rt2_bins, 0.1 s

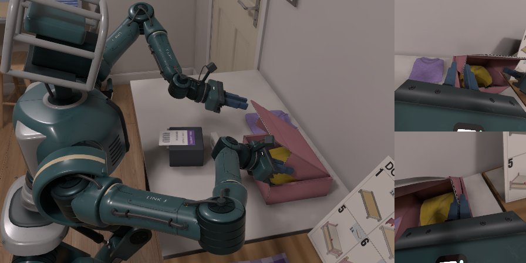R 591 -126 124, 90 -2 -44, -5 -100 -5, 3. L 533 116 192, 94 -22 -27, -23 -97 -2, 18. Base. Camera 154 -796 830, 20 77 -61, 97 -22 3

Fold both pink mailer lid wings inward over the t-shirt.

0 128 128 128 128 128 128 245 128 129 131 130 121 119 214 128 128 128
